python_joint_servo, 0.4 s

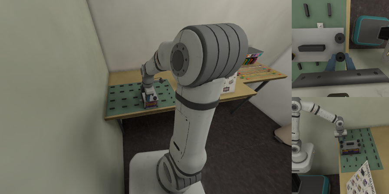R joints -11 11 118 0 51 91, 477 83 953, 0 0 -100, -99 -17 0, 27. Torso joints 423. Camera 4 142 1456, 70 -7 -72, -10 -99 0
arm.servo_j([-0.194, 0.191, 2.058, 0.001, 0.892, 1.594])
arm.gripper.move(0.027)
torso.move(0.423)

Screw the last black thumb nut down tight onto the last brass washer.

arm.servo_j([-0.192, 0.191, 2.055, 0.000, 0.894, 2.526])
arm.gripper.move(0.015)
